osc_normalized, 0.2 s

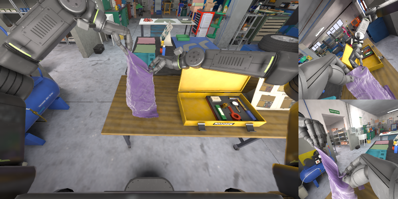R 566 -6 1163, -17 80 -57, 96 27 10, 0, tips 12 31 104, 18 44 105, 4 43 106, -11 38 102, -24 40 92. L 560 86 1249, 2 -25 -97, -30 92 -25, 0, tips 11 -32 105, 14 -41 105, 5 -39 106, -10 -39 103, -23 -40 92. Base. Head 0 48. Camera 134 0 1421, 67 0 -74, 0 -100 0

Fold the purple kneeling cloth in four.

[0.000, 0.000, 0.000, 0.004, 0.002, 0.006, 1.00, 0.000, 0.000, 0.000, 0.000, 0.000, 0.000, 0.000, 0.000, 0.000, 0.000, 0.000, 0.000, 0.000, 0.000, 0.000, 0.000, 0.000, 0.000, 0.000, 0.000, 0.000, 1.00, 0.000, 0.000, 0.000, 0.000, 0.000, 0.000, 0.000, 0.000, 0.000, 0.000, 0.000, 0.000, 0.000, 0.000, 0.000, 0.000, 0.000, 0.000, 0.000, 0.000]
